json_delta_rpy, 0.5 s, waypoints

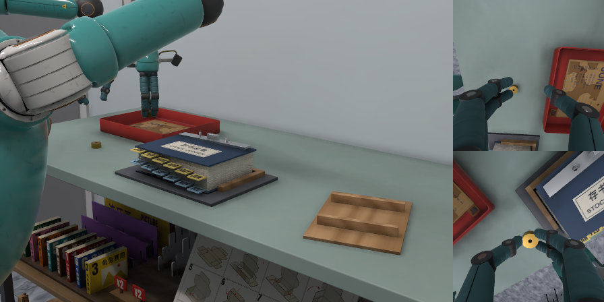R 493 34 129, 0 0 -100, -57 -82 0, 18, tips 0 -17 145, 12 17 146, -12 18 146. L 515 287 122, -1 1 -100, 100 2 -1, 50, tips 0 34 145, 12 -33 147, -12 -33 146. Base. Camera -375 -979 406, 72 63 -28, 66 -75 1

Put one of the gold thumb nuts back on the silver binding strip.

{"right": {"position": {"x": 12.0, "y": -61.6, "z": 23.8}, "rotation": {"roll": 0.0, "pitch": 0.2, "yaw": 31.9}, "grip": 0.02, "thumb": {"thumb_x": 0.0, "thumb_y": 9.9, "thumb_z": -4.3}, "index": {"index_x": 0.0, "index_y": -9.2, "index_z": -2.7}, "middle": {"middle_x": 0.0, "middle_y": -8.6, "middle_z": -2.7}}, "left": {"position": {"x": 0.0, "y": 0.1, "z": 0.0}, "thumb": {"thumb_x": 0.0, "thumb_y": 0.1, "thumb_z": 0.0}, "index": {"index_x": 0.0, "index_y": -0.5, "index_z": 0.0}, "middle": {"middle_x": 0.0, "middle_y": -0.4, "middle_z": 0.0}}, "base": {"forward": 0.0, "left": 0.1, "turn_left": 0.0}}
